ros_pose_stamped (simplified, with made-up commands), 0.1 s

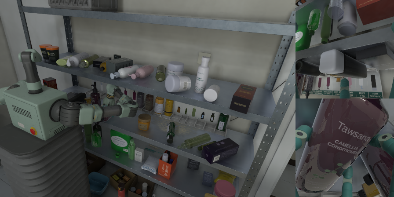R 503 -55 1013, -3 29 -96, -9 95 29, 86, tips 0 -62 146, 36 28 146, -36 28 146. L 327 395 1026, 46 -25 -85, 2 96 -27, 142, tips 0 82 147, 71 -41 147, -71 -41 147. Base. Camera -486 -884 1766, 81 38 -44, 45 -89 5
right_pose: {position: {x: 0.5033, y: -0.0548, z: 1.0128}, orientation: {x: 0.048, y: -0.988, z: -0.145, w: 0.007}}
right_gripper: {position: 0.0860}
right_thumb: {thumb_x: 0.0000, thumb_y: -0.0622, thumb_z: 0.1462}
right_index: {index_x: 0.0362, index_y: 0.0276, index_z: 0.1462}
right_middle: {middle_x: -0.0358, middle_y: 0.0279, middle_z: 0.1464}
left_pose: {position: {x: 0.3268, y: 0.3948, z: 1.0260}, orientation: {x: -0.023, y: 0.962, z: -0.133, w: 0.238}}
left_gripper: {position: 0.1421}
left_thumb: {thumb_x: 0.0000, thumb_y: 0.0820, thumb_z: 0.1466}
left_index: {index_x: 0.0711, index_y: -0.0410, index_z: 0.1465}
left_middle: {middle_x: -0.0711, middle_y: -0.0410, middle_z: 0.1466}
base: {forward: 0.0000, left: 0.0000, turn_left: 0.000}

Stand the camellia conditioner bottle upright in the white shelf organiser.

right_pose: {position: {x: 0.5044, y: -0.0709, z: 1.0155}, orientation: {x: 0.048, y: -0.988, z: -0.145, w: 0.006}}
right_gripper: {position: 0.0727}
right_thumb: {thumb_x: 0.0000, thumb_y: -0.0552, thumb_z: 0.1462}
right_index: {index_x: 0.0402, index_y: 0.0246, index_z: 0.1462}
right_middle: {middle_x: -0.0399, middle_y: 0.0239, middle_z: 0.1465}
left_pose: {position: {x: 0.3263, y: 0.3946, z: 1.0263}, orientation: {x: -0.023, y: 0.962, z: -0.133, w: 0.239}}
base: {forward: -0.0001, left: -0.0001, turn_left: 0.000}
